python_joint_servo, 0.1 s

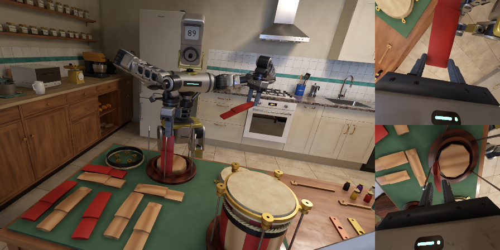R joints 122 38 -126 87 116 -78 159, 498 -234 236, 0 0 -100, -86 51 0, 23. L joints 117 62 -90 111 115 -105 -37, 363 257 333, -4 -7 -100, -100 2 4, 51. Torso joints 474. Base. Camera 1233 -433 572, -87 33 -36, 32 94 8
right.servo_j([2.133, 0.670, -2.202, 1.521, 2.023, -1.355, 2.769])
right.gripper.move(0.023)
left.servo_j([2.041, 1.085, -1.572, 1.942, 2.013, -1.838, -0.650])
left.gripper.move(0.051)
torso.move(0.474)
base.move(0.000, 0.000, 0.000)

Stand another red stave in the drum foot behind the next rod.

right.servo_j([2.162, 0.683, -2.166, 1.508, 2.050, -1.407, 2.712])
left.servo_j([2.001, 1.071, -1.564, 1.907, 2.059, -1.796, -0.676])
left.gripper.move(0.041)
